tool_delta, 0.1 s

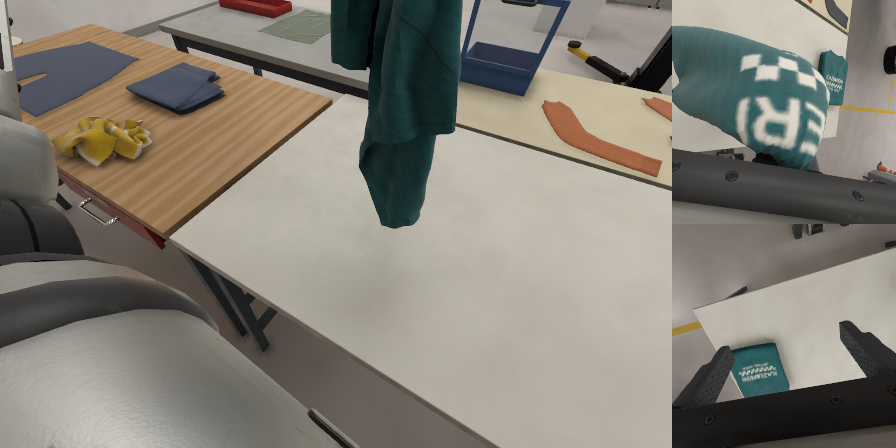R 410 -18 -84, 0 100 0, -82 0 57, 110. L 58 -16 396, 66 75 5, 65 -54 -54, 8. Base. Head 35 50. Camera 1350, 0 77 64, 100 0 0

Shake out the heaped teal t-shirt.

R500500500 L520538488492506500498 B500500500
